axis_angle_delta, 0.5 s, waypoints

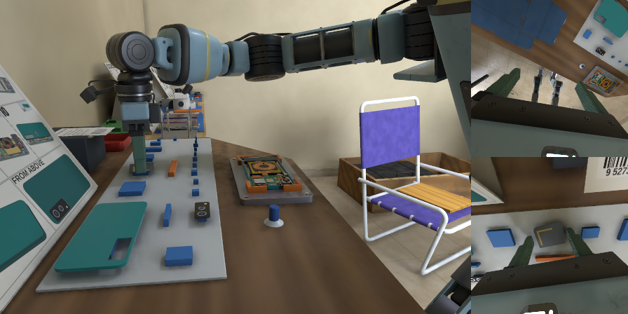R 627 -399 24, 0 0 -100, -10 -99 0, 66. L 500 73 284, 0 0 -100, 0 -100 0, 110. Base. Camera 669 261 226, -33 -90 -30, -94 35 -1

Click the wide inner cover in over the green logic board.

right position: 0.0 0.0 -0.4; rotation: -0.04 0.05 1.00 0.5
base: 0.0 0.0 0.0
